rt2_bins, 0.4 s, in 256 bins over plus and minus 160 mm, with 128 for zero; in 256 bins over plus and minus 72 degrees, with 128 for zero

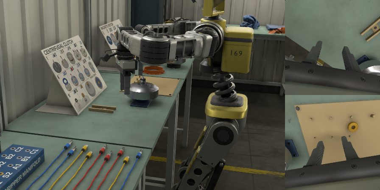R 406 -229 81, 0 0 -100, 22 -98 0, 44. L 333 261 136, 0 0 -100, 54 -84 0, 50. Base. Camera -89 1574 560, 25 -92 -31, -96 -27 3

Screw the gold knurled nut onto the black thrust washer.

0 142 86 98 128 128 124 154 128 128 128 128 128 128 138 128 128 128
